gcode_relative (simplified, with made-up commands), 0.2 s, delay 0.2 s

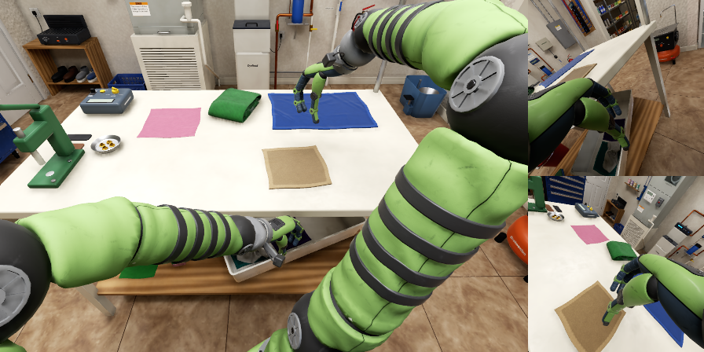R 395 -607 861, 5 10 -99, 97 -23 2, 45, tips 16 11 146, 23 71 144, 6 71 143. L 265 -387 582, -6 -18 -98, -8 98 -17, 46, tips 15 -10 147, 23 -71 144, 6 -71 144. Camera 29 -62 1235, 51 -52 -69, -71 -70 0

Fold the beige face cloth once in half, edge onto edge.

T1 G91 G1 X-1.3 Y-5.3 Z-21.1 A2.1 B-0.3 C-3.9 S44.7
T2 G91 G1 X5.9 Y-5.5 Z44.5 A0.6 B1.5 C3.5 S46.6
